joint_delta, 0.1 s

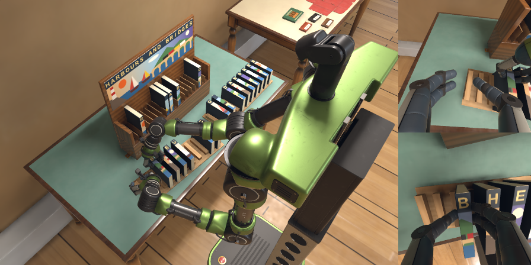R joints -31 36 51 30 -67 121, 592 134 110, -2 -8 -100, -13 -99 8, 19, tips 0 -18 145, 12 17 146, -12 18 146. L joints 23 -8 112 54 -84 53, 540 281 188, 71 0 -71, 0 -100 0, 30, tips 0 24 145, 12 -23 147, -12 -23 146. Torso joints 717. Base. Camera -96 658 1480, 37 -47 -80, -78 -63 0

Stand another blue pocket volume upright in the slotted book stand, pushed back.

R494461636470447538485t500521489i500483493m500482493 L500499503500499501501t500499500i500501500m500501500 B500500500
